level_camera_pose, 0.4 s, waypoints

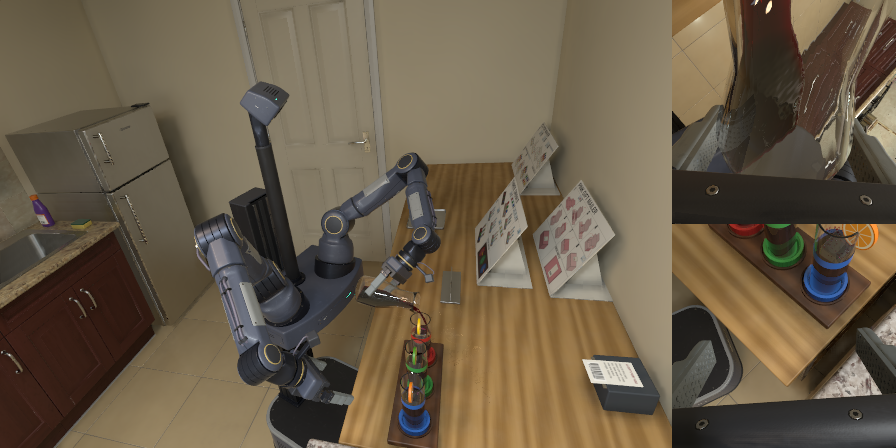R -108 759 624, 55 76 35, 54 0 -84, 110. L 18 769 936, -75 59 -30, -34 -74 -58, 87. Base. Camera 991, -6 48 88, 99 13 0
R473690406555576535554500416110 L505692484425559470466426442087 B500500500

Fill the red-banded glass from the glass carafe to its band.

L505692484425558470466426442077
